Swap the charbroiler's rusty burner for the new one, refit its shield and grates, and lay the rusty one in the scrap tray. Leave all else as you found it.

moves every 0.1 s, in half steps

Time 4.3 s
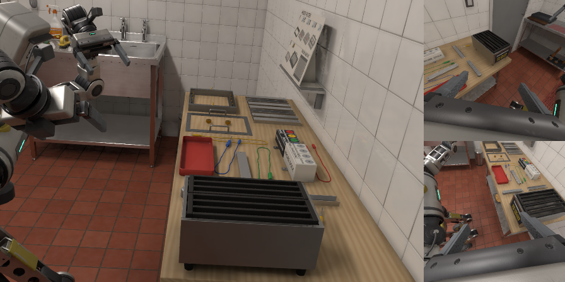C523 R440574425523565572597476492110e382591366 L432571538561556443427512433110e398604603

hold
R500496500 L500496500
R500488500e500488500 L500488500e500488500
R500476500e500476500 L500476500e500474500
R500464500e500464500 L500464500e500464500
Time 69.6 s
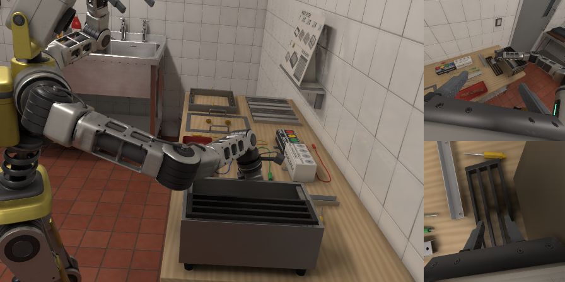C523 R551655499539592500501500400043e489596440 L448530563571556457442512419110e401563619

hold
R500514500
R500526502
R500532502
R500530500500502502500
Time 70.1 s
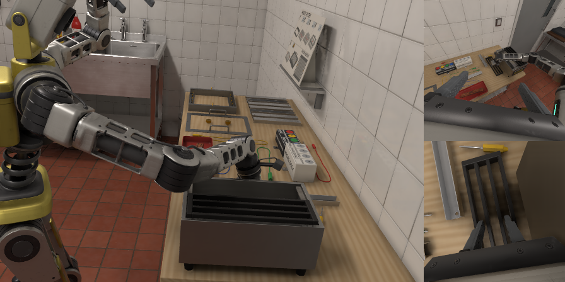C523 R551661500539592500500500400043e488598441 L448530563571556457442512419110e401563619

R498518500
R500506500
hold
R500502500500500500460
R500502500500500500460
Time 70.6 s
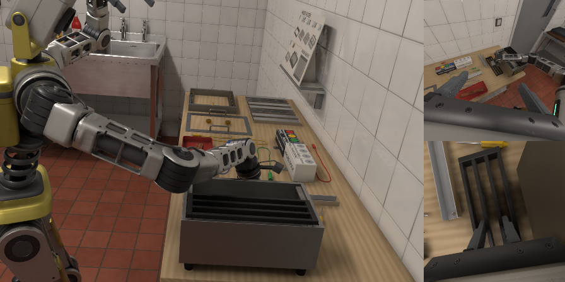C523 R551662500538592500500500400034e488599442 L448530563571556457442512419110e401563619

R500502500500500500465
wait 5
R500468500
R500432500
R506390503e512450487
R502364504
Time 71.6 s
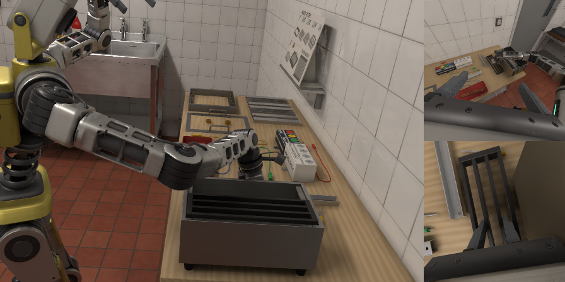C523 R550652499537593499500499400034e489595440 L449530563571556457442512419110e401563619

R500362502
R498370498
R490378483
R478388463
R461416439
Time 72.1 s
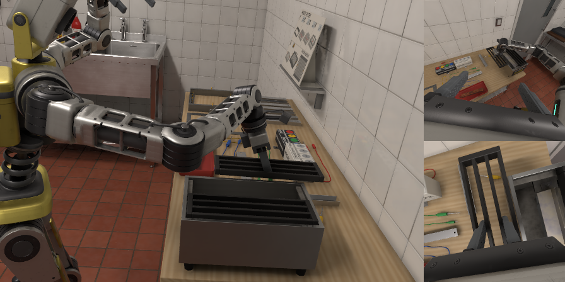C523 R548622495537593500500499400034e490582435 L449530563571556457442512419110e401563619

R449446418
R442472407500500498500
R444488409
R454506428
R468520450
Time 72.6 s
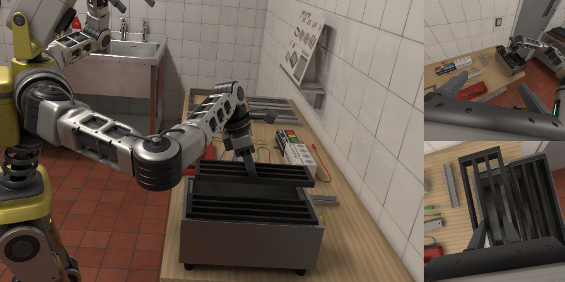C523 R534617473538593500500500400034e480581411 L449530562571556457442512419110e401563619

R483514476
hold
R498488502
hold
hold
hold
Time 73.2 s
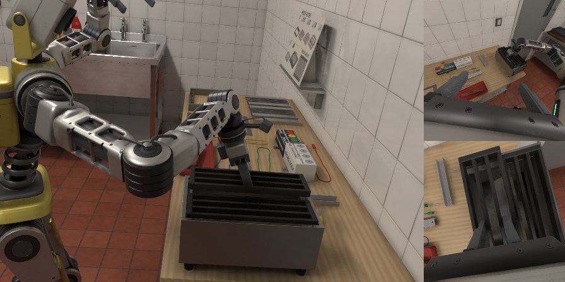C523 R532620470538593500500500400034e477581407 L449530563571556457442512419110e401563619

hold
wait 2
R498488500501498492500
R500488500502498486500
R500502500
R498518502
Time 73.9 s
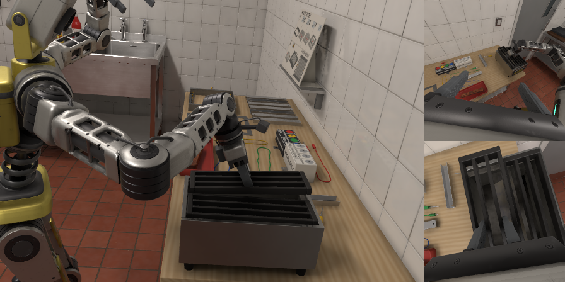C523 R533622470543590501501501400034e476582406 L449530563571556457442512419110e401563619

R492516501
R488504501
R490496499500500502500
R494500499500500504500
R498502502500500504500
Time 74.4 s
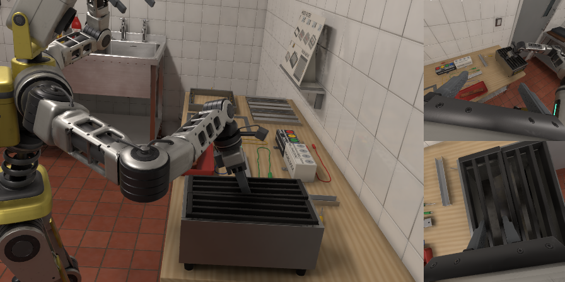C523 R532626470540592501501500400034e476583406 L449530563571556457442512419110e401563619

R500502502
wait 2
R498496500
hold
R500502500500500498510
R500502500500500498509
